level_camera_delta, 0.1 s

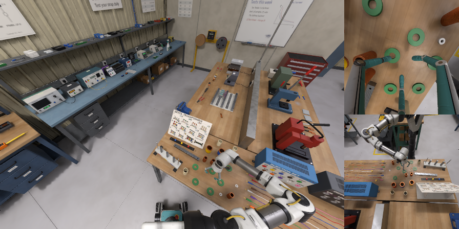R 342 1082 311, -1 100 0, -62 0 -78, 70, tips 0 -41 200, 36 21 200, -36 21 200. Base. Camera 1136, 0 73 68, 100 1 0

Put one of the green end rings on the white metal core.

R517493524500500500501t500500500i500500500m500500500 B500500500
